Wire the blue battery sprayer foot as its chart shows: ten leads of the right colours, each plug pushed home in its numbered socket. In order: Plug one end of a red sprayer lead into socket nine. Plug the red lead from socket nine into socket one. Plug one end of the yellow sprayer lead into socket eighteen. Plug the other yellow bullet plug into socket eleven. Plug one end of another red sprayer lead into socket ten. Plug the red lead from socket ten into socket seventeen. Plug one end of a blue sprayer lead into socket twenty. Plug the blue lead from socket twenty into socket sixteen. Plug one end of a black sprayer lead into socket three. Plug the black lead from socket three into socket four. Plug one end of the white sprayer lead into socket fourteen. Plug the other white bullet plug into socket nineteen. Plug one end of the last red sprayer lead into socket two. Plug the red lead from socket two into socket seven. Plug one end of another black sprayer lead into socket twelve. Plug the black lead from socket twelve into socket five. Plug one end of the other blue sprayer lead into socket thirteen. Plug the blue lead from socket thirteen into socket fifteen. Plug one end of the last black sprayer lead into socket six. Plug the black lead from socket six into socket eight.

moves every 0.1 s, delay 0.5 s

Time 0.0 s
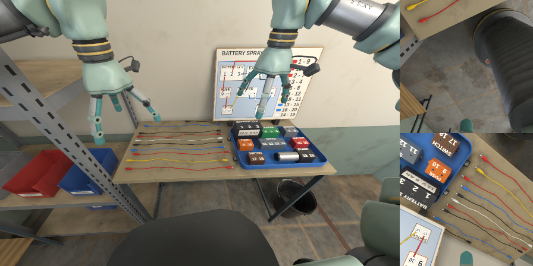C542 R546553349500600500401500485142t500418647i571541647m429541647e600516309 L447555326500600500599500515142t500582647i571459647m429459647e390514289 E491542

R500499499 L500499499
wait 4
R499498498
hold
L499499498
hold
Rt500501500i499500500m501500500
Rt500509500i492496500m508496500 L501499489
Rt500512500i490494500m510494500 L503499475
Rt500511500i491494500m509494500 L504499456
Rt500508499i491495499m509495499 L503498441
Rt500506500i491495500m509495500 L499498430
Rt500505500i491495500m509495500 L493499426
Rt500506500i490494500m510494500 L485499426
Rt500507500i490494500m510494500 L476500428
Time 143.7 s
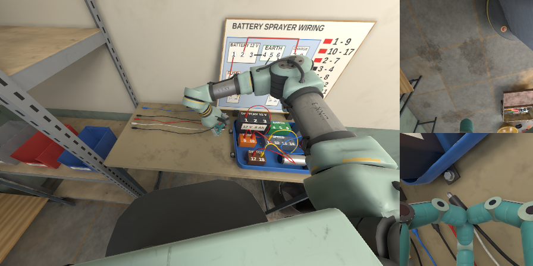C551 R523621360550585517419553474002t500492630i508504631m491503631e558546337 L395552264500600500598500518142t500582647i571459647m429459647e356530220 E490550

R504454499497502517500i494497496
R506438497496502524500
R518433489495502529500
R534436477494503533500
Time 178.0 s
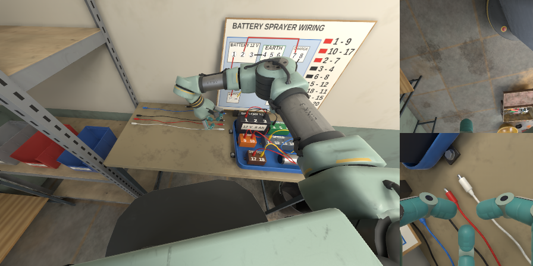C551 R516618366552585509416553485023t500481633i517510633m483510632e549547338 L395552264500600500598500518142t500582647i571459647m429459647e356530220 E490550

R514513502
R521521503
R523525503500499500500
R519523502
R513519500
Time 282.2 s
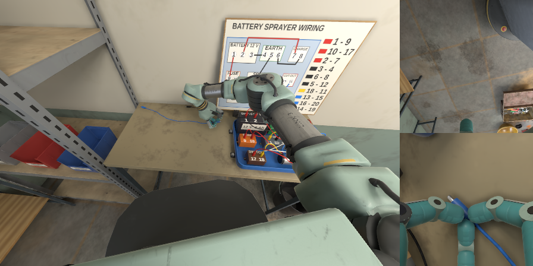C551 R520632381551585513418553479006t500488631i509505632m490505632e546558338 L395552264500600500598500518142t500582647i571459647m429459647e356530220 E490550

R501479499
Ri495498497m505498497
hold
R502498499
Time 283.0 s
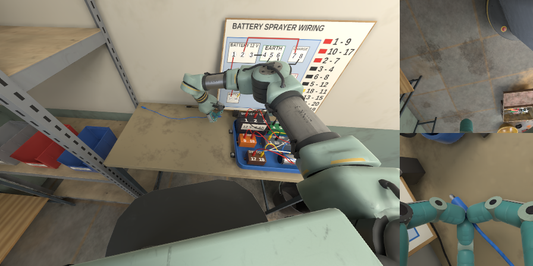C551 R520621381551585513418553479004t500490631i509504632m491504632e547550338 L395552264500600500598500518142t500582647i571459647m429459647e356530220 E490550

R507444497494498514500
R514432494492497518500
R528428486491497521500
R542430478490497523500t500502500
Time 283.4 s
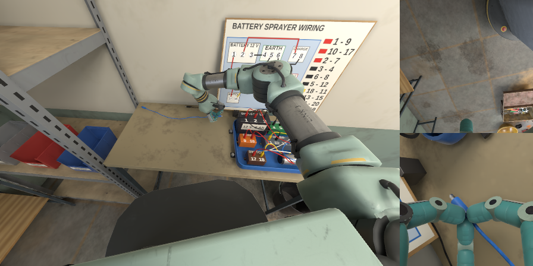C551 R520621381551585513418553479004t500490631i509504632m491504632e547550338 L395552264500600500598500518142t500582647i571459647m429459647e356530220 E490550

R556440470490497524500t500503499i494497496m506498496
R565451464490496525500i493497496m507497496
R573468460490496525500
R577482458490496525500
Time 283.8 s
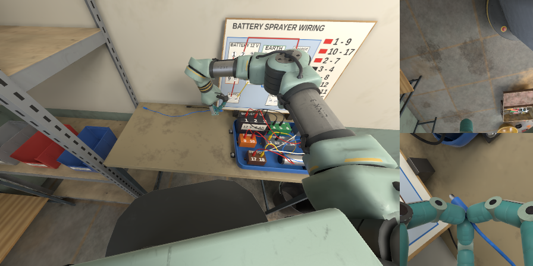C551 R521608380541591509413542475004t500490631i509504632m491504632e556541337 L395552264500600500598500518142t500582647i571459647m429459647e356530220 E490550

R580493456491497524500t500503499
R581499456491497524500
R580505456491497524500
R578512456491496525500
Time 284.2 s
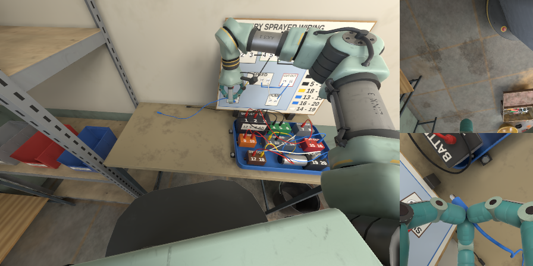C551 R535589373517599501406516469004t500490631i509504633m491504632e582532330 L395552264500600500598500518142t500582647i571459647m429459647e355530220 E490550

R574525459492496525500
R567539463493496524500
R552552471494497520500
R535558480495498516500
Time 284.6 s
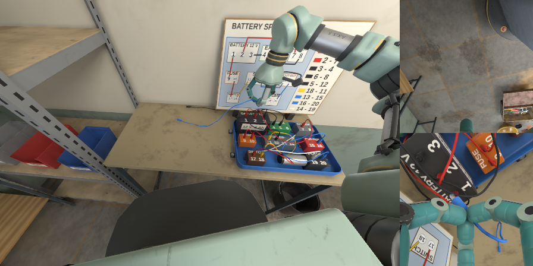C551 R558585359490599491407488465003t500491631i509504633m491504633e611537313 L395552264500600500598500518142t500582647i571459647m429459647e355531220 E490550

R518554489
R508544495t500501500i494497496m506498496
R502528497
hold
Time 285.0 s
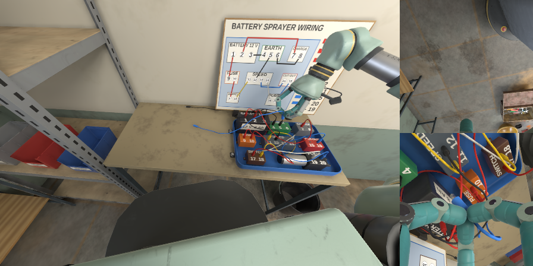C551 R581591347465592482416460464003t500491631i509504633m491504633e629546293 L395552264500600500598500518142t500582647i571459647m429459647e355531221 E490550

hold
hold
hold
hold
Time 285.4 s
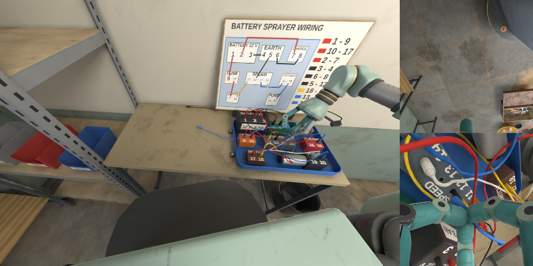C551 R589608342452585477423447464001t500492630i508504633m491503633e632553287 L395552265500600500598500518142t500582647i571459647m429459647e355530221 E490550

hold
hold
R498498500
hold
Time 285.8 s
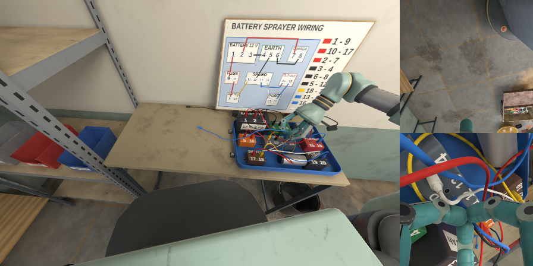C551 R589612341452585477423447464001t500492630i508504633m491503633e632554287 L395552264500600500598500518142t500582647i571459647m429459647e355530221 E490550

hold
hold
hold
R500501499500500502500t500501500m506498496
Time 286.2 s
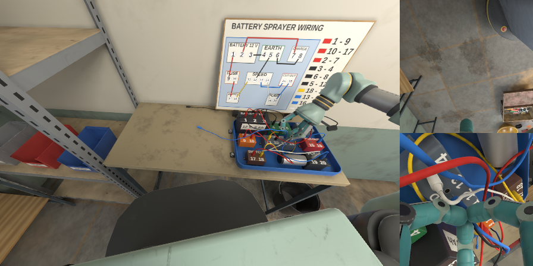C551 R589612341453585477423447464001t500492630i508504633m491503633e632554287 L395552265500600500598500518142t500582647i571459647m429459647e355530221 E490550

R500504499499500503500
R500505499499500504500i493497496m507498496
R499505499
R500505499
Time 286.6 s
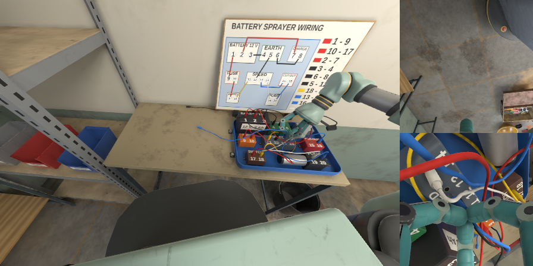C551 R589612342453585477423447464001t500492630i508504633m491503633e632554287 L395552265500600500598500518142t500582647i571459647m429459647e355530221 E490550

R500504499500500500500
R500503499t500502499
R501502499
R502502499i492497495m508497495
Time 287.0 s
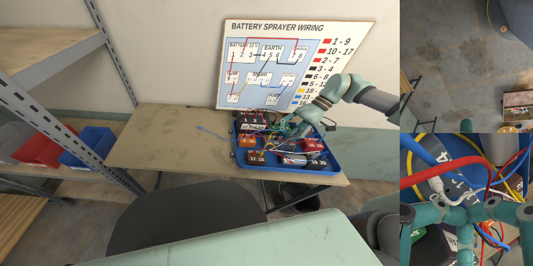C551 R589612342451584476424446465001t500492630i508504633m491503633e632554287 L395552265500600500598500518142t500582647i571459647m429459647e355530221 E490550

R503502500t500503499i492496494m509496494
R503501500i491496493
R504501501
R504501501t500503498
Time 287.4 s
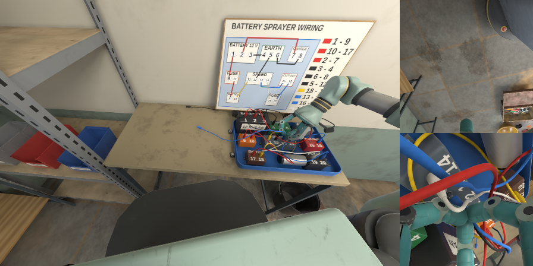C551 R589614342450583476425444465001t500493631i508504633m491503633e632554288 L395552265500600500598500518142t500582647i571459647m429459647e355530221 E490550

R505501501m510495493
R505502501
hold
R503502500502500496500
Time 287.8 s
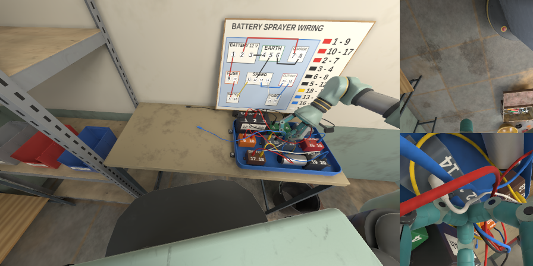C551 R589614342450583476425444465001t500493631i508504633m492504633e632555288 L395552265500600500598500518142t500582647i571459647m429459647e355530221 E490550

R502502499504500491500
R501501499507500487500
R501501499508500484500
R500501498509500481500
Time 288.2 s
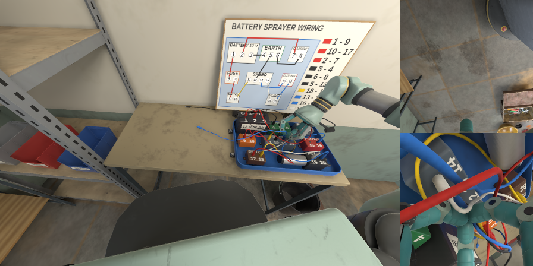C551 R591614343449583476425444465001t500493631i508504633m492504633e632555288 L395552265500600500598500518142t500582647i571459647m429459647e355530221 E490550

R499501498509500480500
R499501498510500478500
R499501498511500478500i490495494
R499501498511500477500
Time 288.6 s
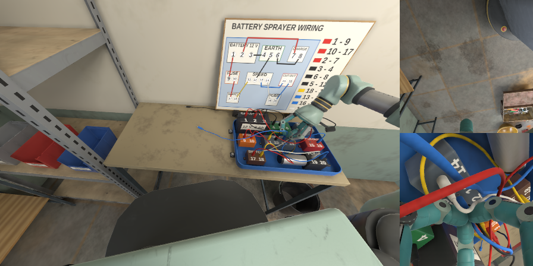C551 R591615343455587478422450463001t500493631i508504633m491504633e632554287 L395552265500600500598500518142t500582647i571459647m429459647e355530221 E490550

R499501498511501478500
R499501499508501483500
hold
hold
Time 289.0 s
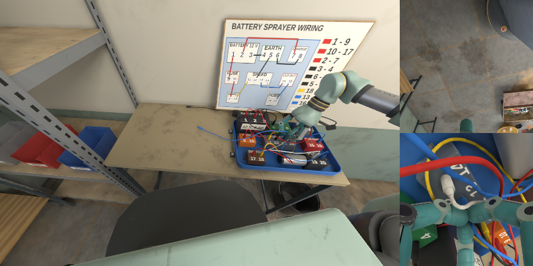C551 R591615343473596487414470459001t500493631i509504633m491504633e633553286 L395552265500600500598500518142t500582647i571459647m429459647e355530221 E490550

hold
hold
R502502499t500505497i488495492m512495492
R503503498t500509494i483492487m517492487
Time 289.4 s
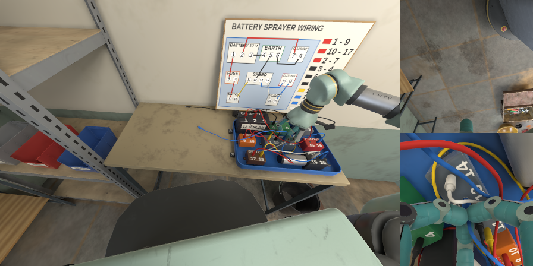C551 R591615343496600498409496458001t500493631i509504633m491503633e633552286 L395552265500600500598500518142t500582647i571459647m429459647e355530221 E490550

R503504498t500511492i481490484m519491484
R503506499
R503508499
R504509499
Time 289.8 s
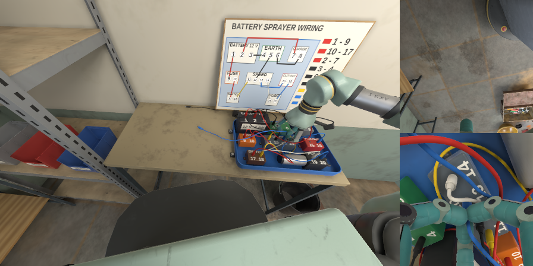C551 R591615343500600500409500458001t500493631i509504633m491503633e633552286 L395552265500600500598500518142t500582647i571459647m429459647e355530221 E490550

R504510499
R504510499
R503508499
hold
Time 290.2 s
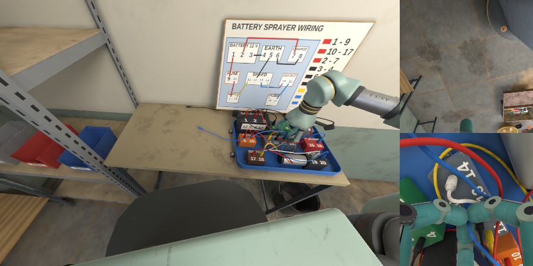C551 R591615343499600500409500458001t500493631i509504633m491504633e633552286 L395552265500600500598500518142t500582647i571459647m429459647e355530221 E490550

hold
hold
R501503499
R500499499t500505495i487493489m513494489
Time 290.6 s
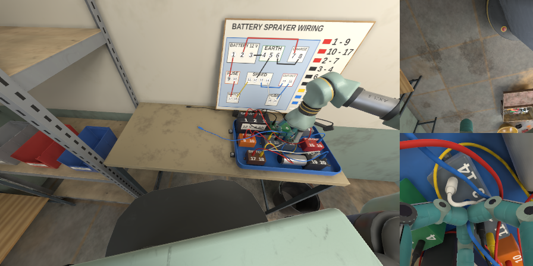C551 R592616343499600500409499458001t500493631i509504633m491504633e633552286 L395552265500600500598500518142t500582647i571459647m429459647e355531221 E490550

R499498500t500496500i498500496m502500496
R500497500t500489502i507505499m493505499
R500495500t500487503i508506500m492507500
R500491499t500491501i509507501m490507501
R503481500i505503501m495503501
R508467503i502501500m499501500
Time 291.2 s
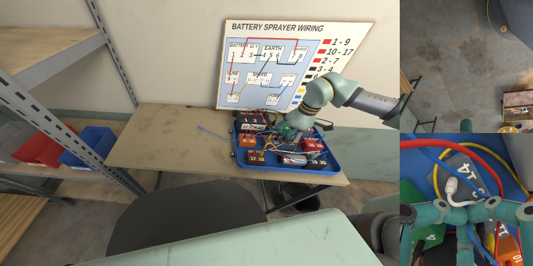C551 R592616343499600500409500458001t500493631i509504633m491504633e633552286 L395552265500600500598500518142t500582647i571459647m429459647e355531221 E490550

R514450507501499500500
R513438510501496501500i499499500e497480503
R494434511503484503500
R468437512506471505500
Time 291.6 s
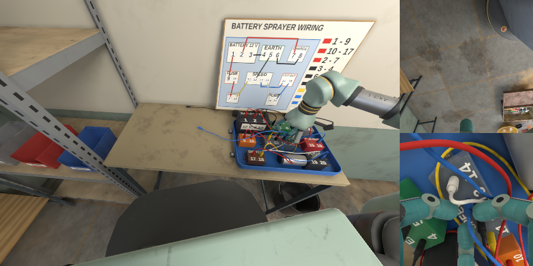C551 R591615343500600500409500458020t500481633i515509632m485509632e633552286 L395552265500600500598500518142t500582647i571459647m429459647e355530220 E490550

R443446513509461506500
R428456515511456506500
R420470516512455506500
R415483517513454505500
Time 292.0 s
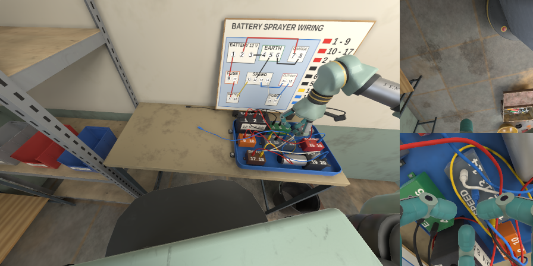C551 R594603345500600501410500457023t500481632i517510632m483510632e633549285 L395552265500600500598500518142t500582647i571459647m429459647e355530221 E490550

R413493517515454504500
R413499517516455504500
R414507517518455503500
R416517516518456502500e463506539
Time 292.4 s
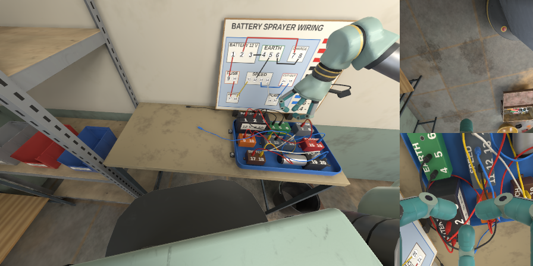C551 R581585349493599507430500429022t500481632i516509632m484510632e629542292 L395552265500600500598500518142t500582647i571459647m429459647e355530221 E490550

R421532515520456501500
R427545514521457500500
R432555513522458499500
R437560512523459498500
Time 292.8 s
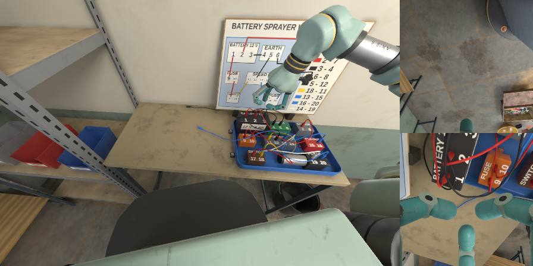C551 R554581355483597516472510404022t500481632i516509632m484510632e619539305 L395552264500600500598500518142t500582647i571459647m429459647e355530220 E490550

R445561510523461497500
R456560508522465497500
R471554505516475498500
R484545502511485499500
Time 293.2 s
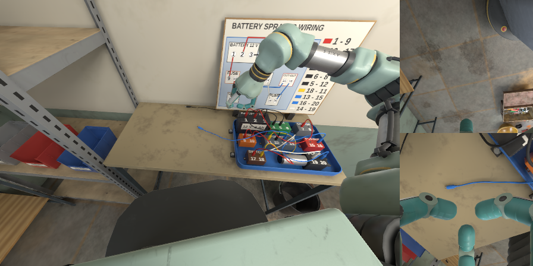C551 R529588361473593524519529406022t500481632i516509632m484510632e608542317 L395552264500600500598500518142t500582647i571459647m429459647e355530220 E490550

R494530501
R499516499
hold
hold
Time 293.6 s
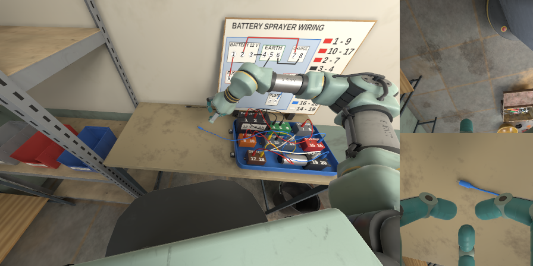C551 R511604364464588531552546428022t500481632i516509632m484510632e598553324 L395552264500600500598500518142t500582647i571459647m429459647e355530220 E490550

hold
hold
hold
hold
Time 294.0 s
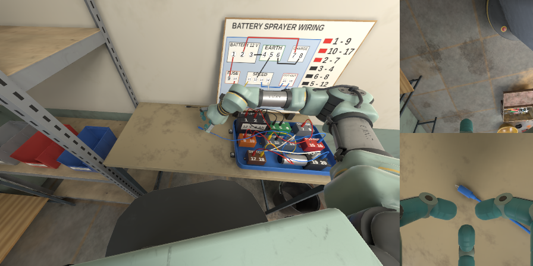C551 R505618366460585534565553445022t500481632i516509632m484510632e596561325 L395552264500600500598500518142t500582647i571459647m429459647e355530220 E490550

R502499500
hold
R502499499
R502499499
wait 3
R493509503500495500500
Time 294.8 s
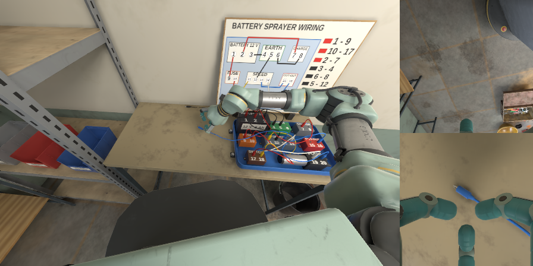C551 R506619366460585535565553445022t500481632i516509632m484510632e596561325 L395552264500600500598500518142t500582647i571459647m429459647e355530220 E490550

R487519506500491500500
R483525508500488500500
R485525508500490500500
R489520505500493501500
R494517502500496501500
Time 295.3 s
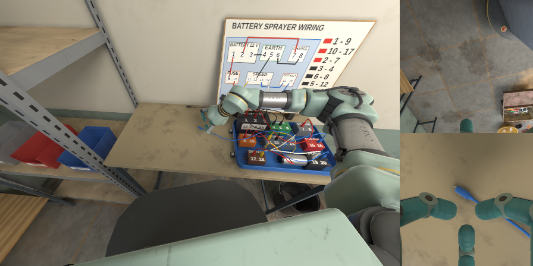C551 R506619366460585535565553445022t500481632i516509632m484510632e596561325 L395552264500600500598500518142t500582647i571459647m429459647e355530220 E490550

R497513501
R499512500
R500508500e497502501
hold
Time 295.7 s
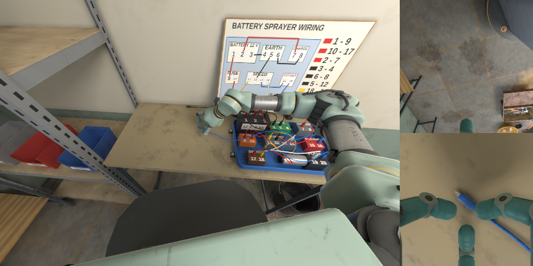C551 R501626368456585529570553452022t500481632i516509632m484510632e592565327 L395552264500600500598500518142t500582647i571459647m429459647e355530220 E490550

hold
Rt500504501i497499501m503498501
Ri496498501m504498501
Rt500505500i496498500
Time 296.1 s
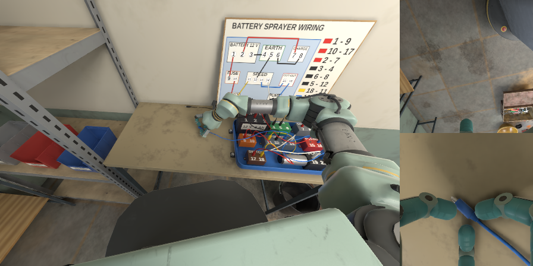C551 R499631369455585528571553454022t500481632i516509632m484510632e591568327 L395552264500600500598500518142t500582647i571459647m429459647e355530220 E490550

Rt500505500i495498500m505498500
R501500499500500500500t500505500i495498500m505498500
Rt500504500i495498500m505498500
Rt500499500i498499500m505497500
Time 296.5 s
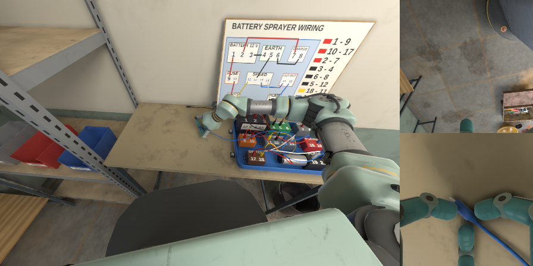C551 R499632369455585528571553454019t500482633i515508633m484509632e590568327 L395552264500600500598500518142t500582647i571459647m429459647e355530220 E490550

Rt500501498i497498497m503498497
Rt500503497i494497495m505497495
hold
Rt500503499i495498496
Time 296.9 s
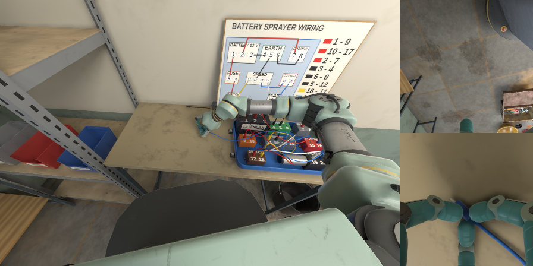C551 R499632369455585529571553454009t500487633i511506633m489506633e590568327 L395552264500600500598500518142t500582647i571459647m429459647e355530220 E490550

Rt500501500
hold
hold
R501494499t500500501m505499496
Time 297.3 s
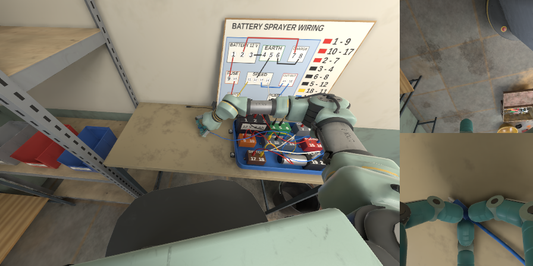C551 R499632369455585528571553454007t500488631i510505633m490505633e590568327 L395552264500600500598500518142t500582647i571459647m429459647e355530220 E490550

R501489499i495498496
R502481499
R503476498t500502500i495498497m505499497
R504472497t500503498m505497497
R505472497t500504498i494498497
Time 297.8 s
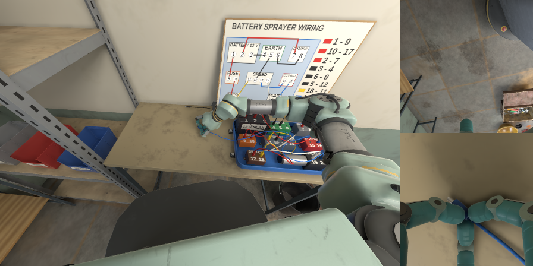C551 R499632369455585528571553454006t500489631i510505633m490505633e590568327 L395552264500600500598500518142t500582647i571459647m429459647e355530220 E490550

R504479497m506497497
hold
Ri494497496
R501498499
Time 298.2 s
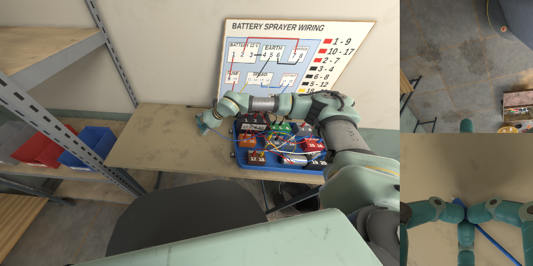C551 R500627368455585528571553454005t500489632i509504631m491505631e591566327 L395552264500600500598500518142t500582647i571459647m429459647e355530220 E490550

Rt500502499i493497496
Rm506497496
R503491498498502500500
R506477498494506502500t500503499
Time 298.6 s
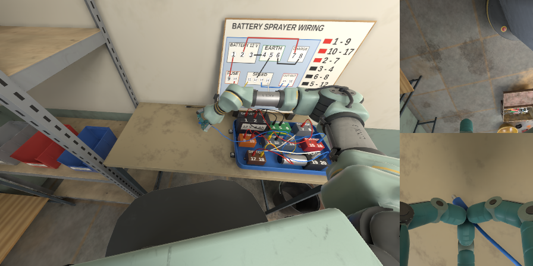C551 R501621368455585528571553454003t500491631i509504632m491505632e593562327 L395552264500600500598500518142t500582647i571459647m429459647e355530220 E490550

R516461496489512503500m507498496
R529449493484517504500
R543442489480521505500m507497496
R553439487478523505500
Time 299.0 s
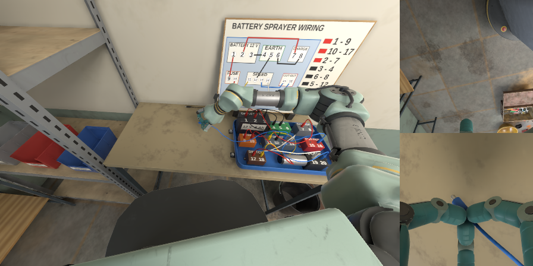C551 R501621368455585528571553454002t500492630i508504632m491504632e593562327 L395552264500600500598500518142t500582647i571459647m429459647e355530220 E490550

R560438485477525504500i493497495
R563439484477525504500t500502499
R566444483476526503500
R570450483476526502500
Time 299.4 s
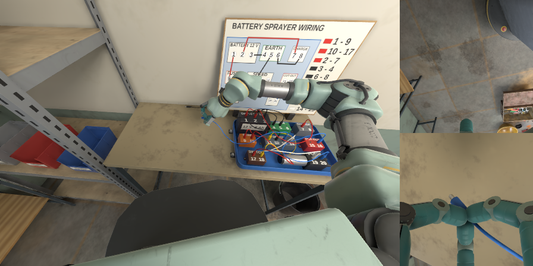C551 R506610367456587524563549440002t500492630i508503633m491504632e596557326 L395552264500600500598500518142t500582647i571459647m429459647e355530220 E490550

R575462481476526501500
R580476481476526500500
R583488479476526499500
R585496479476527498500
